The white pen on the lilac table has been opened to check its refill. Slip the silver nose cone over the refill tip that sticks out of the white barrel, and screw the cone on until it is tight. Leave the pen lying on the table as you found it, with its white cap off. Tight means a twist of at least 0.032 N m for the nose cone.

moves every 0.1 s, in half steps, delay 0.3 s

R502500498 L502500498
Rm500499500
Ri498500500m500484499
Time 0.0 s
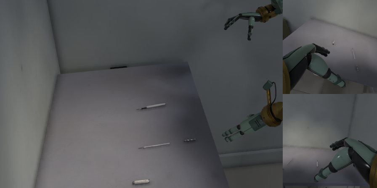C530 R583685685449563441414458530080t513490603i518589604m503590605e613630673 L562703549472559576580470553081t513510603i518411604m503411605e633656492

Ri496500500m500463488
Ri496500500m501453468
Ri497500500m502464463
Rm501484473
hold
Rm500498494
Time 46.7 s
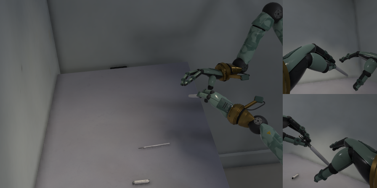C530 R534695592443557441429429500080t512489603i518588605m503589605e606649641 L540690575454528584570569516000t512465604i517455605m503450605e609715503

hold
hold
hold
Lt499495499
hold
hold
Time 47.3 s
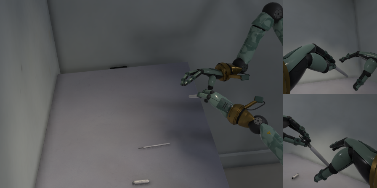C530 R534695592443557441429429500080t512489603i518588605m503589605e606649641 L540690575454528584570569516000t512465604i517455605m503451605e609715503

R499502496t500511501i500494500m500493500
R497506487t500517501i500488500m500487500
R495506487i500488500m500487500
R496506491t500513500i500488500m500487500
R501502496500502500500t500514500i500487500m500488500
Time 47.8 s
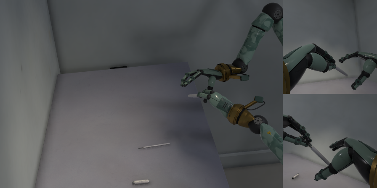C530 R533695591443557441429429500077t513495604i518584605m503585605e606649640 L540690576454528584570569516000t512465604i517455605m503451605e609715503

Rt500514500i500487500m500488500
Rt500512500i500488500m500488500
R502500502t500510500i500488500m500488500
Rt500499500i500499500m501500500
Rt501505499i500496499m500499500
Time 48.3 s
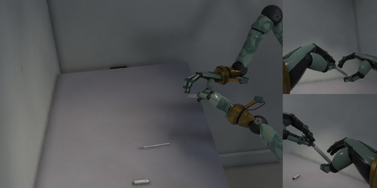C530 R532696589442557442429429501035t512517604i517564605m503565605e605650637 L540690575454528584570569516000t512465604i517455605m503451605e609715503

Rt500501500i500499500m500498500
Rt501505499i500495499
Rt501508498i500494499m500496499
Rt500499500i500501500m500499500
Rt500502500i500499500m500499500
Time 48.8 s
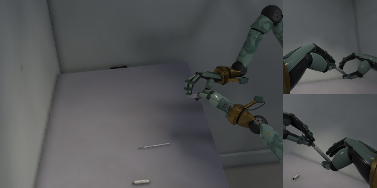C530 R532696589442557442429430501021t513523604i517556605m503558605e604650637 L540690575454528584570569516000t512465604i517455605m503451605e609715503

Rt499497501i500501501m500498500
Rt500501500i500499500m500499500
Rt500499501i500500501m500498501
Rt500503500i500498500m500499500
Rt500501500m500497500
Rt500504500i500495500m500494500
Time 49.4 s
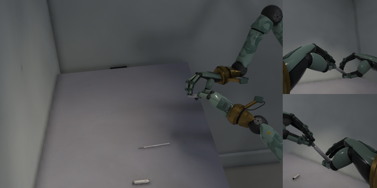C530 R532696589442557442429429501015t513526604i517554605m503554605e604650637 L540690575454528584570569516000t512465604i517455605m503451605e609715503

Rm500495500
Ri500496500m500495500
Rt500499500i500496500m500494500
Rt500503499i500498499m500499499
Rt501509497i500495498m500499498
Rt501515495i500493497m500498498
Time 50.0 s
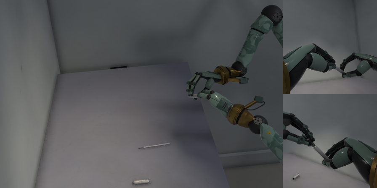C530 R532696589442557442429429501008t513528605i518549606m503549606e604650637 L540690575454528584570569516000t512465604i517455605m503451605e609715503

hold
Rm500496498
Ri499492497
hold
hold
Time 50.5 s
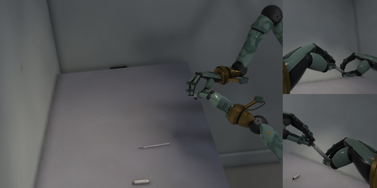C530 R532696589442557442429429501005t513530604i518548605m503548605e604650637 L540690575454528584570569516000t512465604i517455605m503451605e609715503

Lt499498499m501503499
Lt501500500m500501500
Lt500502500i500498500m500499500
Lt500503500i500497500m500497500
Lt499504500i500495500m500496500
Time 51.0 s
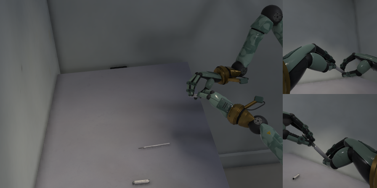C530 R532696589442557442429429501005t513530604i518548605m503548605e604650637 L540690575454528584570569516000t512465604i517455605m503450606e609715503

Lt500509500i500491500m500492499
Lt500509500
Lm500498500
hold
Lm501502500
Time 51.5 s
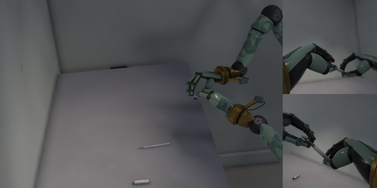C530 R532696589442557442429429501005t513530604i518548605m503548605e604650637 L540690575454528584570569516013t512472604i517448605m503444605e609715503

R504498503502500502500 L502500500503498495500i500499501
R502496502505500503500 L502500500510494484500
R502496502507500504500 L502498502516490471500
R502496502507500504500 L499498504521488459500
R501494504507500504500 L500498502524484452500
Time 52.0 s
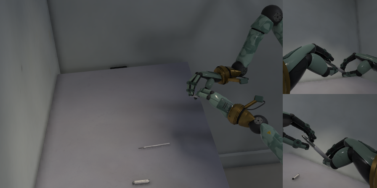C530 R532696589442557442430429500005t513530604i518548605m503548605e605650637 L540690575454527584573566518020t512477604i517444605m504444605e609715503

R501494504507500506500 L500498502527484449500
R504494503507500506500 L500498502527484449500e477468512
R504496503507500504500 L502500502527482450500e480454508
R502496502507500504500 L502500500524484456500
R502494502507500506500 L502498500518488465500
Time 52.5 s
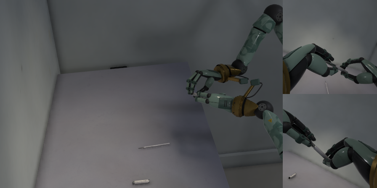C530 R532695589439559447433426495005t513530604i518548605m503548605e606649636 L539689575455528585589524539020t512477604i517444606m504444605e605711505

R502494502505500503500 L502498502510494480500
L502498502504498493500
hold
L504500503500500500500
hold
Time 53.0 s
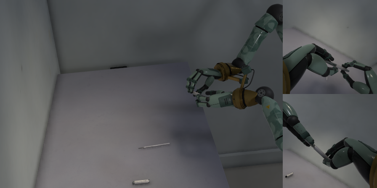C530 R532693590438560450435425490005t513530604i518548605m503548605e608649634 L539689575454528584586488550020t512477604i517444606m504444605e600703507

hold
R502500502500496502500 L502500502502498502500
R500498502499492504500 L502500502504496503500
R497498504499490504500 L504500503504496503500
R500498502500490502500 L504500503503498505500
R502498502
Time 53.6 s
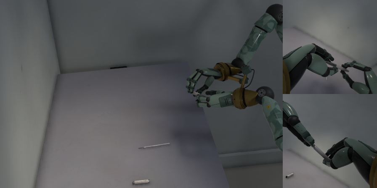C530 R532693589438560449436424489005t513530604i518548605m503548605e608649635 L539689575453527584585488551020t512477604i517444606m504444605e600703508

Rm501497499
hold
Lt500496500i500506499m500504500
Lt500495500
Li500506500m500505500
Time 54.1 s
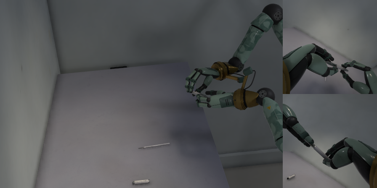C530 R531693590440559446437423485005t513530604i518548605m503548605e606650638 L539689575451524584585489552020t512477604i517444606m504444605e600704507

Lt500496500i500504500m500505500
Lt500496500i500504500m500505500
Lt500496500i500505500m500505500
Lt500496500i500505500m500505500
Li500505500m500505500
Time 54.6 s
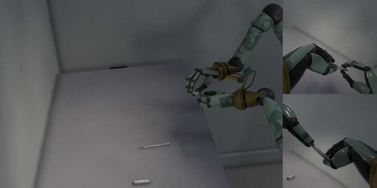C530 R531693589440559446437423485005t513530604i518548605m504548605e606650638 L539689575451524584585489552008t513471604i517451605m504450605e600704507

Lt500497499i500502499m500500499
Lt501492497i500503498m500501498
Lt501491497
Lt501493498i500503499m500503499
Lt500496499i500502500m500504499
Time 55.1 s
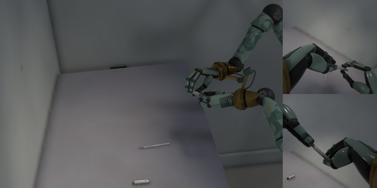C530 R531693589440559446437423485005t513530604i518548605m504548605e606650638 L539689575451524584585489552002t513469605i518456605m504453605e600704507

hold
hold
L504500503491504512500
L504500503482508529500
L502500500474512548500
Rt503512496i499491497 L504500501467516560500
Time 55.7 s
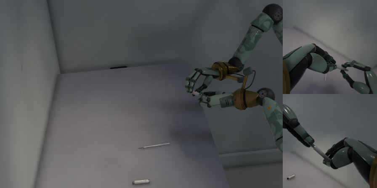C530 R531693589440559446437423485005t513530604i518548605m504548605e606650638 L539689575451524584585489552000t513468604i518456605m503453605e600704507

L504502503462520564500e525540487
L503502505462520564500t499494498i499503499m500504499e517568508
L502502502462518564500t499493498
L502502500464518566500i499504498m501504498
L504502503464520566500m501504498
